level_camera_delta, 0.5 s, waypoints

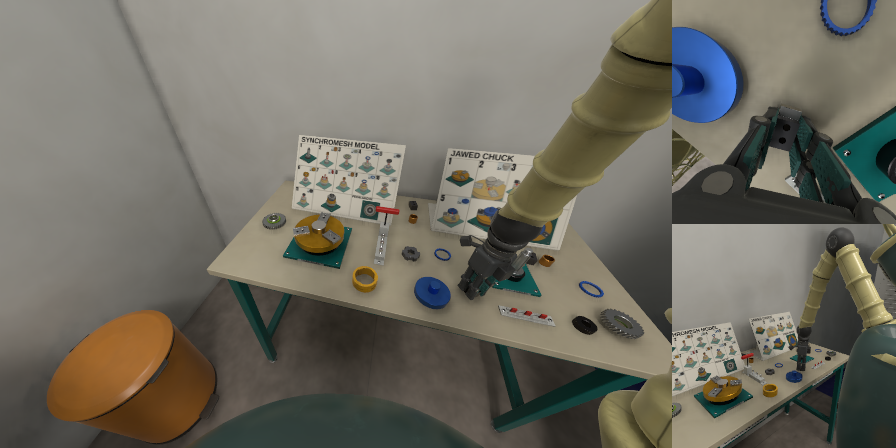R 386 541 372, -1 100 0, 95 1 32, 26. Base. Camera 567, 0 64 77, 100 0 0

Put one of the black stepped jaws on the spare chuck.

R472440511500494500474 B500500500
